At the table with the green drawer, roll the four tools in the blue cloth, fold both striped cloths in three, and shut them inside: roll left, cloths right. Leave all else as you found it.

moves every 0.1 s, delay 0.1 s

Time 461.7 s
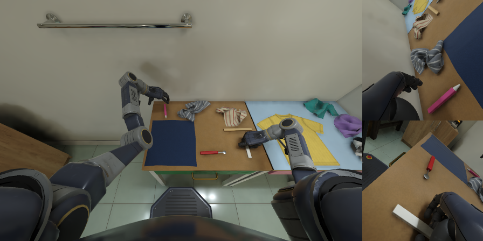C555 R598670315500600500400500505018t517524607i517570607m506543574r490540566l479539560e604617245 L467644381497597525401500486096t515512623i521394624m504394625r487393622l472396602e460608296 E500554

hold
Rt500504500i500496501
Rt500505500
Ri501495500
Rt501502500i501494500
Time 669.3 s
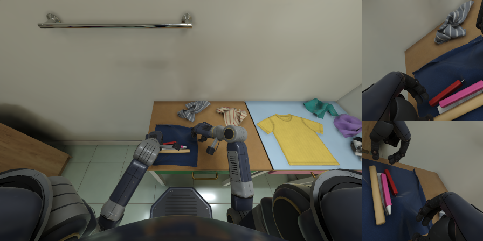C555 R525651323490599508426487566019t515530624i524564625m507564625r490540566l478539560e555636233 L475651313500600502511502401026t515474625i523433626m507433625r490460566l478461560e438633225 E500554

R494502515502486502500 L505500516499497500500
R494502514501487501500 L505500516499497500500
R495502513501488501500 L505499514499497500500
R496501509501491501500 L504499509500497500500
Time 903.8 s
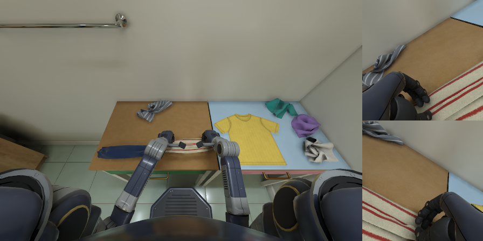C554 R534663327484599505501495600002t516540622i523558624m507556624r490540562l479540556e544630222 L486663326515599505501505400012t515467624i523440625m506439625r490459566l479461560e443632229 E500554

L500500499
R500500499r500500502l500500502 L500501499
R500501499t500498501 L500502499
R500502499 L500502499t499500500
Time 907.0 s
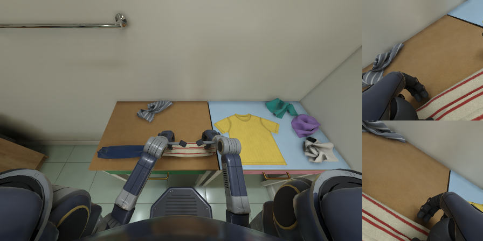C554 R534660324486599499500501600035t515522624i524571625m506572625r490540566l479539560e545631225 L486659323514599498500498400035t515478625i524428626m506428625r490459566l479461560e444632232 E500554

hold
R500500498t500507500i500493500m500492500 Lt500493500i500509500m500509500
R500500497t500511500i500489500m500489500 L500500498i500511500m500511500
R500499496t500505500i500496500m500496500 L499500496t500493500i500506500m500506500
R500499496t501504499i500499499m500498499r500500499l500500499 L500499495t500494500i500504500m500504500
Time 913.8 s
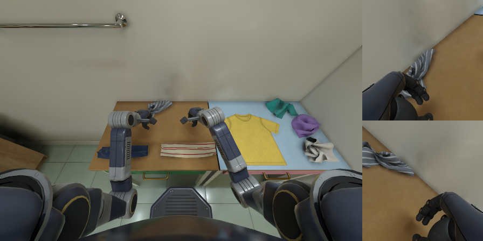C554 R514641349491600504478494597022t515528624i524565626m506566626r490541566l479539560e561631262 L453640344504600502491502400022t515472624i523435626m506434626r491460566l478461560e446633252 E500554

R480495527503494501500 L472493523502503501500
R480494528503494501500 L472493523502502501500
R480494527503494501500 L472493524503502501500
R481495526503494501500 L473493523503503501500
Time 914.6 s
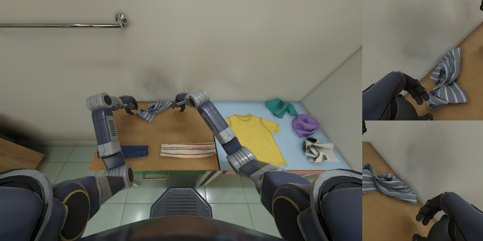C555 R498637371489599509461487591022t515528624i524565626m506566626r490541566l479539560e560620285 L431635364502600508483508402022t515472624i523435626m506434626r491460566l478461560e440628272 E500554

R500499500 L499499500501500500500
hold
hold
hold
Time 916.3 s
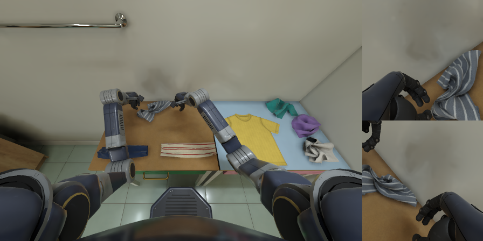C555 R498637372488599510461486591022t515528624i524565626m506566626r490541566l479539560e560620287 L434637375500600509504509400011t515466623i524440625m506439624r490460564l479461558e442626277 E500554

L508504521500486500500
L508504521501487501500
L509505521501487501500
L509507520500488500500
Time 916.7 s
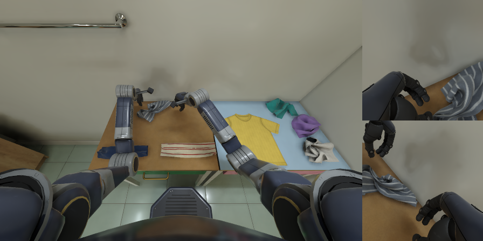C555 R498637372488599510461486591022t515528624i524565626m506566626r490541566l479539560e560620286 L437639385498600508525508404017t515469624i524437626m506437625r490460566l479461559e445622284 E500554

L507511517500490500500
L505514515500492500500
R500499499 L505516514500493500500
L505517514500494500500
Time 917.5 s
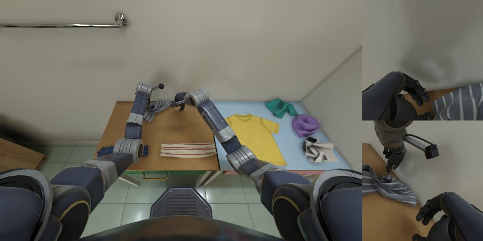C555 R498637372488599510461486591022t515528624i524565626m506566626r490541566l479539560e559620286 L442653399496600506548507413017t515469624i524437626m506437625r490460566l479461559e450614295 E500554

L501502501501499500500
hold
L500499499500500500500
hold
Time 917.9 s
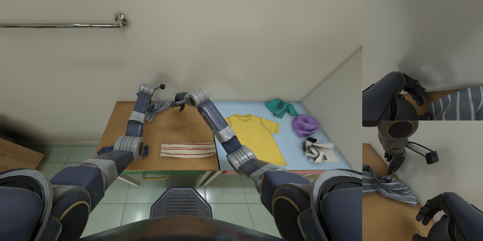C555 R498637372488599510461486591022t515528624i524565626m506566626r490541566l479539560e559620286 L443655401496600506550507414017t515469624i524437626m506437625r490460566l479461559e450612296 E500554

hold
L500501499
L500503499
L500507499
L500511498
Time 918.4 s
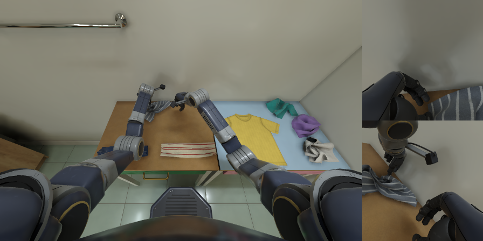C555 R498637372488599510461486591022t515528624i524565626m506566626r490541566l479539560e559620286 L443655401496600506550507414017t515469624i524437626m506437625r490460566l479461559e450612296 E500554

L500512498
L500511499
L501509499
L501507498
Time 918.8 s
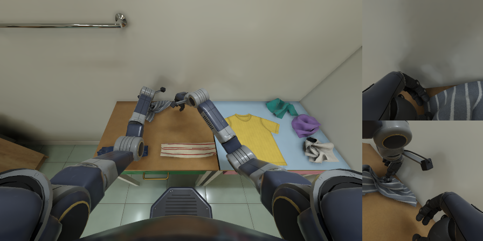C555 R498637372488599510461486591022t515528624i524565626m506566626r490541566l479539560e559620286 L443661401496600506550507414017t515469624i524437626m506437625r490460566l479461559e450613296 E500554

L501506498
L501506498
L500505498
L500505498
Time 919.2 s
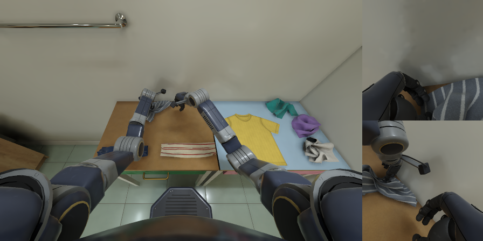C555 R498637372488599510461486591022t515528624i524565626m506566626r490541566l479539560e559620287 L443663401496600506550507414017t515469624i524437626m506437625r490460566l479461559e450613296 E500554

hold
L500505498
Lt501501501
hold
Lt501498501i500505500m500504500
Lt501496501i500506500m500505500
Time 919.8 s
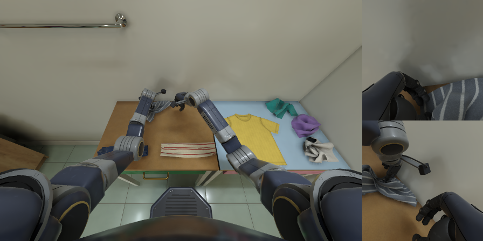C554 R498637372488599510461486591022t515528624i524565626m506566626r490541566l479539560e559620287 L443663402496600506550507414017t514469624i524437626m506437625r490460566l479461559e450612296 E500554

Lt501495500i500506500m500505500
L499506498t501494500i500506500m500505500
Lt501494500i500506500m500505500
Lt501495500i500507500m500505500
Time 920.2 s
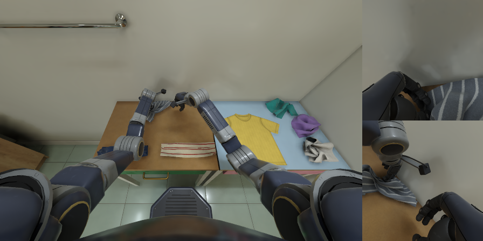C554 R497637372488599510461486591022t515528624i524565626m506566626r490541566l479539560e559620287 L443663402496600506550507414006t514464624i524444626m506443626r490460566l479461559e450612297 E500554

Lt501495500i500507499m500506500
Lt501494500i500506498m500506500
Lt501494500m500506500
hold
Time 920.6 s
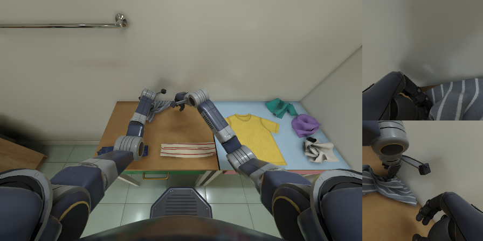C554 R498637372488599510461486591022t515528624i524565626m506566626r490541566l479539560e559620287 L443663402496600507550507414000t514459625i524452625m506450626r490460566l479461559e450612297 E500554

Lt502495498i499502500m500503498r500500499
Lt502489496i498505498m499507496r500500497l500500498
Lt502487496i497506498
Li498505498r500500497l501500497
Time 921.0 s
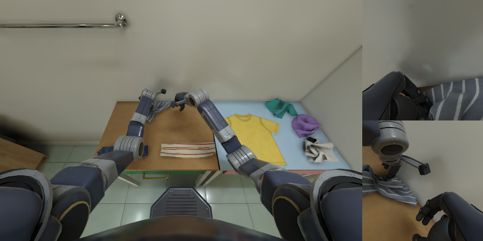C554 R498637372488599510461486591022t515528624i524565626m506566626r490541566l479539560e559620287 L443663402496600507550508414000t514458625i524453624m506451626r490460564l479461558e450612296 E500554

Lr500500497
Lr500500497l501499498
Lr500500497l500500498
Lr500500497l500500498
Ll500500498
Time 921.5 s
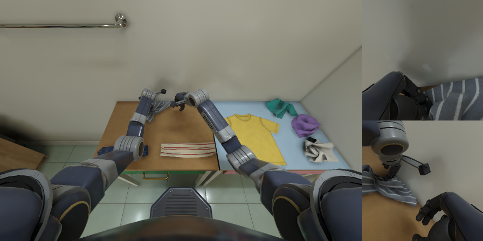C554 R498637372488599510461486591022t515528624i524565626m506566626r490541566l479539560e559620287 L443663402496600507550508414000t514457625i524452625m506451626r491460560l479460554e450612297 E500554

Lr500499498l500499498
Ll500499498
Lr499499498
Ll500499499
hold
L499506497t501494498i499500500m500502498r500500501l500500501
L499506496t501505499i501492501m500493499r500501503l500500503
Lt501512499i499491500m500487499r500501507l501502507
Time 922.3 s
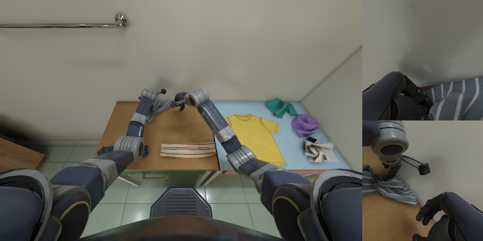C554 R498637372488599510461486591022t515528624i524565626m506566626r490541566l479539560e559620287 L443663402496600507550508414000t514457625i524451625m506450626r490459557l478459552e450613296 E500554

Lt501514499i500487500m500487499l500501504
Lt500515500m500492500r500500504
Lt500515501i500494500r500500502l500500502
Lt500514502r500500502l501501503
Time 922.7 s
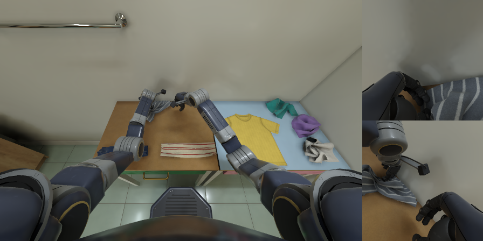C555 R498637372488599510461486591022t515528624i524565626m506566626r490541566l479539560e559620287 L443664401496600507550508414012t515464622i524438625m506437625r490460564l478460557e450613296 E500554

Lt500512503l501501502
L500504496t500509502
L499504494t501499501i500502499m500502499r500499499l500500499
L499505493t501494500i499504499m500503499r500500497l500500497
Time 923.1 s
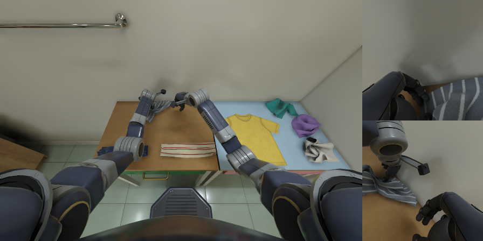C554 R498637372488599510461486591022t515528624i524565626m506566626r490541566l479539560e559620287 L443664401496600507550508414019t515470623i524437625m506436625r490460566l479461559e450613296 E500554

L499505494m500503499l501500497
L499504494r500500497l501499497
L498504494t500498500i500502500m500502500r500500497l501499498
L498504495t499500500l500500498
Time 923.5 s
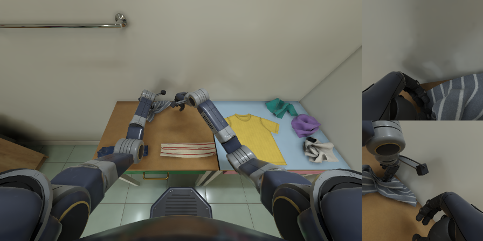C554 R497637372488599510461486591022t515528624i524565626m506566626r490541566l479539560e559620287 L443664399497600506550507414008t517463622i523441624m506440624r490460562l479460556e450614294 E500554

L498504495t499502501r500500497l500500498
L498503495t498504501r500499498l500499498
Lt498505502i501499501m500499501r500498499l500499500
Lt498506502r500499501l500500501
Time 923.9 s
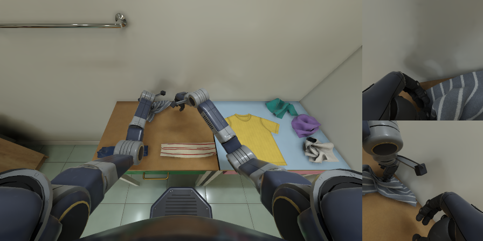C555 R498637372488599510461486591022t515528624i524565626m506566626r490541566l479539560e559620287 L442664398496600507550507414005t517461622i523442624m506441624r490460559l479460553e450615293 E500554

L499503497r500500502l500501502
Lr500500503l500501502
Lm500501500l501500502
Lr500500502l501500502
L500504497498500499500t499507502i500498500m500499500r500500502
L500504497497500499500t499509502i500495500m500495500l500500502
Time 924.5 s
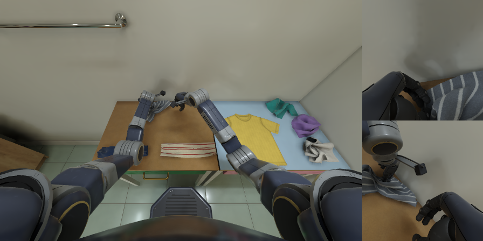C555 R498637372488599510461486591022t515528624i524565626m506566626r490541566l479539560e559620287 L442664398496600507550507414006t516462622i524441625m506440625r490459562l479460556e450616293 E500554

L499503498496500498500t499511502i500493500m500493500r500500502
L499503498495500497500t499511502i500494500l500500502
L500503497495500498500t499511502r500500502
L500503497497499498500t499511502r500501501l500501501
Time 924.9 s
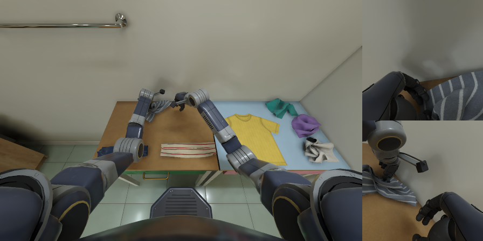C555 R498637372488599510461486591022t515528624i524565626m506566626r490541566l479539560e559620287 L442664398499600502550502413016t515466623i524435625m506435625r490459565l479460559e450613295 E500554

Lt499512502i500497501m500499501
L500503497499500500500m500498501
Lt500511502i500496501
hold
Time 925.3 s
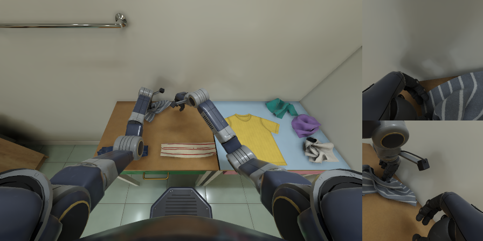C555 R498637372488599510461486591022t515528624i524565626m506566626r490541566l479539560e559620287 L443664398501600499550499413021t515471624i523435625m506434625r490460566l479461560e450612296 E500554

Lt500501501i501502500m500503500
Lt500496500i500505500m500505500
Lt500494500i500505500m500505500
Lt500494500i500505500m500505500
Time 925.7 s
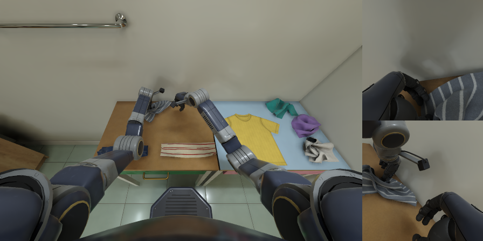C554 R498637372488599510461486591022t515528624i524565626m506566626r490541566l479539560e559620287 L443664398501600499550499413020t515472625i524437625m506437625r490460566l479461560e450612297 E500554

Lt501494500i500505500m500505500
Lt501494500i500505500m500505500
Lt501493500i500505500m500505500
Lt501493500i500506500m500505500
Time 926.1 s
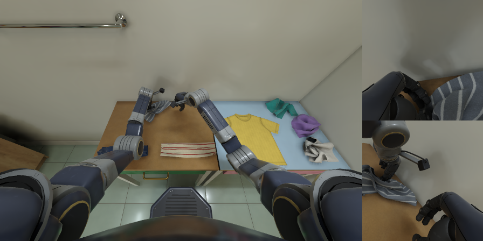C554 R498637372488599510461486591022t515528624i524565626m506566626r490541566l479539560e559620287 L443664398501600499550499413009t514467625i524443626m506443626r490460566l479461560e450612297 E500554

Lt501492499i500506500m500506500
Lt501492499i500506500m500506500
Lt501492500i500506499m500506500
Lt501493498i499504498m500503498
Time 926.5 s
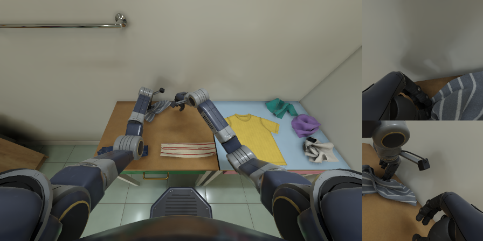C554 R498637372488599510461486591022t515528624i524565626m506566626r490541566l479539560e559620287 L443663398501600499550499413000t514463626i524448626m507448627r490460566l479461560e450612297 E500554

Lt501487496i498506498m499506497r500500498l500499498
Lt501484494i498507497m499508496r500500497l501500497
Lt502484495m499507497l501499497
Lr500500497l501499497
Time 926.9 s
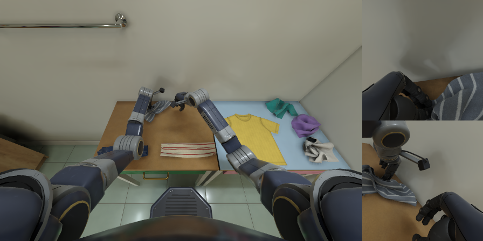C554 R498637372488599510461486591022t515528624i524565626m506566626r490541566l479539560e559620287 L443663399501600499550499413000t514463626i525450626m507449626r490460563l479461557e450612297 E500554

Lr500500497
Ll500500498
L499505497i497507498r500500497l500500498
Ll500500498
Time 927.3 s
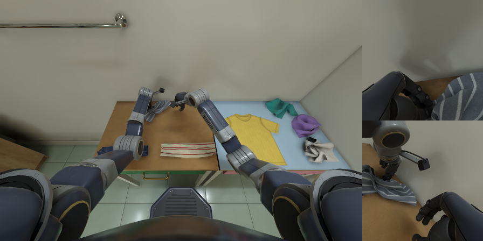C554 R498637372488599510461486591022t515528624i524565626m506566626r490541566l479539560e559620287 L443663398501600499550499413000t514463626i525449626m506449626r491460560l479460555e450612297 E500554

Lr500499497l500499498
Ll500499498
hold
Lr499499499l500499499
hold
Lr499499499
Lr500498499
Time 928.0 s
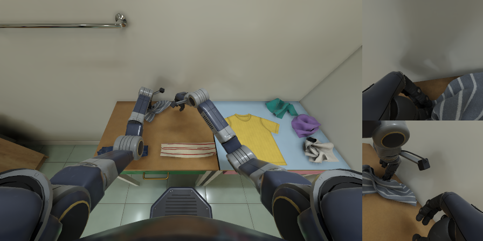C554 R498637372488599510461486591022t515528624i524565626m506566626r490541566l479539560e559620287 L443663398501600499550499413000t514463626i524450626m506449626r490459557l478458551e450612297 E500554

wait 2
R501500499t500499500i500501500m500501500 L499503497
R502500499500501502500 L499500497
R504499499499502504500 L500494496501501501500
R505499498498502505500 L501488496502502501500
R506499496497502506500 L501483497502502501500
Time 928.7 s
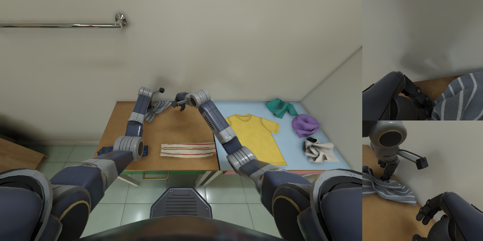C555 R498637372485598509462486592024t515527624i524566626m506567626r490541566l479539560e560620285 L443663397500600499550499413000t515463626i524450626m506449626r490457556l478458551e450613295 E500554

R507499496497503506500 L501482497502502501500
R508500497498503506500 L502481497503502501500
R507500497498503506500 L503479496503503501500
R507500497498503506500 L504477494503504502500
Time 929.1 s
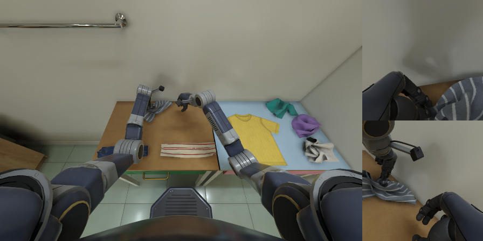C555 R501637371476597506467486593024t515527624i524566626m506567626r490541566l479539560e561622283 L443655397499600503547504412000t515462626i524450626m506450626r490457556l478458551e450615293 E500554

R507500497497503507500 L505475492504505502500
R507500497497503507500 L505474492504506501500
R507499497498502506500 L505473492504506501500
R507500497498502506500 L505473492504506502500
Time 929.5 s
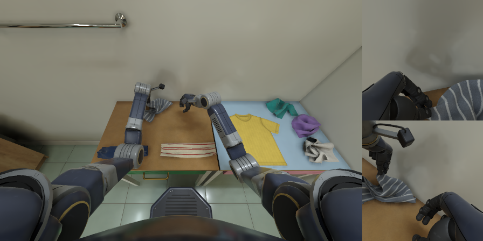C555 R504637370467594504473487595024t515527624i524566626m506567626r490541566l479539560e562624279 L445644394497600509540510409000t515462626i524450626m506450626r490457556l478458551e450618290 E500554

R507500497498503506500 L505474492504506502500
R506500497498503506500 L505473492504505501500
R506500498497503506500 L505474491504505501500
R507500497497503507500 L506475491503506502500
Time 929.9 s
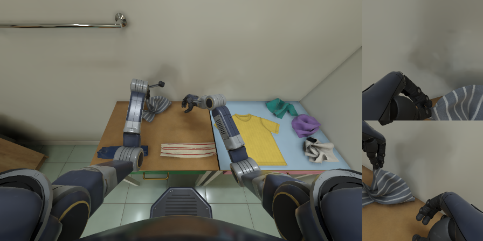C555 R506637369458591502478488597024t515527624i524566626m506567626r490541566l479539560e562625276 L447632391495599516531517407000t515462626i524450626m506450626r490457556l478458551e449619288 E500554

R507500497498503507500 L507475490503506501500
R507500497498502506500 L508475489504506501500
R507500497497502506500 L510477488504506501500
R507500497497503506500 L511478487504506500500
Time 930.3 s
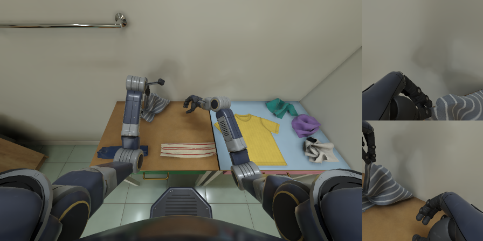C555 R509637368449586501483490598024t515527624i524566626m506567626r490541566l479539560e563627274 L450621388495597522522523405000t515462626i524450626m506450626r490457556l478458551e449620286 E500554

R506500497498503506500 L511478487504506500500
R506500497498503506500 L511477486503506500500
R507500497498503506500 L511477486503506500500
R507500497498503507500 L511477487504506500500
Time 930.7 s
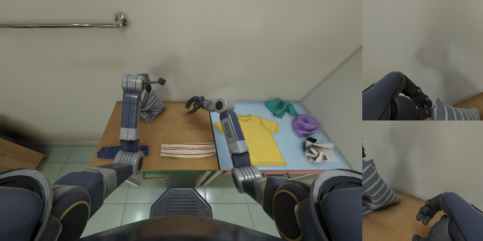C555 R512637367441581500489492599024t515527624i524566626m506567626r490541566l479539560e563628271 L455611382497596528513529405000t515462626i524450626m506450626r490457556l478458551e449621285 E500554

R506500496497502507500 L511478487504506500500
R506500496497502506500 L511478487504506500500
R507500497498503506500 L511477487504506500500
R506500497498503506500 L511477487504506500500
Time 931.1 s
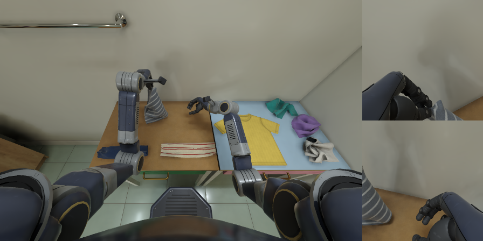C555 R514637366434575499493495600024t515527624i524566626m506567626r490541566l479539560e562629268 L460603378499594534505534406000t515462626i524450626m506450626r490457556l478458551e450621285 E500554

R506500497498503506500 L510478487503505501500
R506501497498503506500 L509479487503505501500
R506500497498502506500 L509480488503505500500
R504500498498501504500 L507485491503504500500
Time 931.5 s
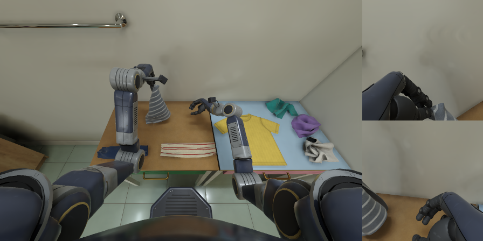C555 R517637365426568500498498600024t515527624i524566626m506567626r490541566l479539560e562630265 L465592372502592540496540408000t515462626i524450626m506450626r490457556l478458551e450620287 E500554

R502500498499501502500 L504491494502503500500
hold
hold
hold
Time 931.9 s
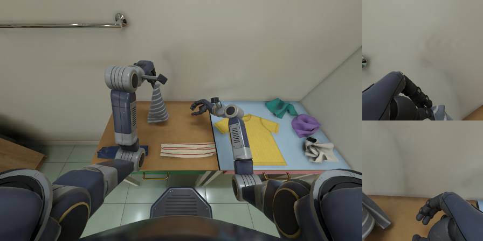C555 R518637365424565500500500600024t515527624i524566626m506567626r490541566l479539560e562630264 L467587369503590542492543410000t515462626i524450626m506450626r490457556l478458551e450619288 E500554

L500499499
hold
R499499499
hold
